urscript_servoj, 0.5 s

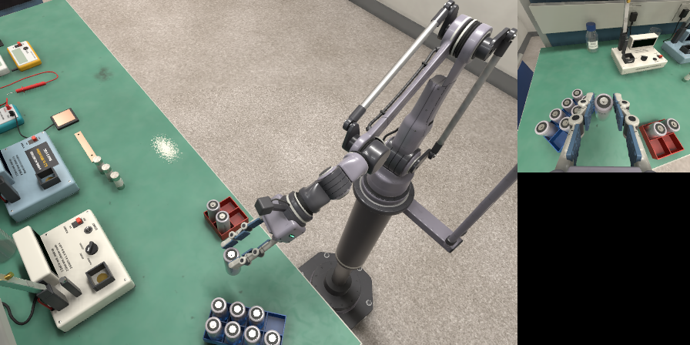R joints -6 -11 117 151 -39 35, 489 -21 187, 80 -22 -55, -26 -97 1, 32. Camera 638 250 871, -36 -47 -81, -79 61 0
servoj([-0.1047, -0.1852, 2.0341, 2.6407, -0.6824, 0.6084])
rq_move(178)

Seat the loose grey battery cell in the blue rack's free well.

servoj([-0.3517, -0.1817, 2.0484, 2.5599, -0.7335, 0.7175])
rq_move(197)
